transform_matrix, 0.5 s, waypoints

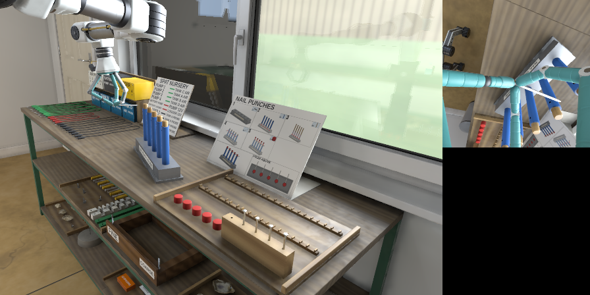R 452 -602 200, -12 -7 -99, -13 -99 9, 4, tips 0 -10 165, 7 2 167, -8 2 167. Base. Camera -739 -121 509, 71 -62 -34, -64 -76 4
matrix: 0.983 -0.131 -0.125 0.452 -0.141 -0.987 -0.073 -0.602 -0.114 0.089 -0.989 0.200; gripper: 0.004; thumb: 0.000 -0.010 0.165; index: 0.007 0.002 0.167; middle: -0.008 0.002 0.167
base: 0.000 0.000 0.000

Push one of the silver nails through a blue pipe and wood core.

matrix: 0.973 -0.229 -0.032 0.495 -0.231 -0.967 -0.102 -0.615 -0.008 0.107 -0.994 0.151; gripper: 0.000; index: 0.002 0.001 0.164; middle: -0.003 0.001 0.164
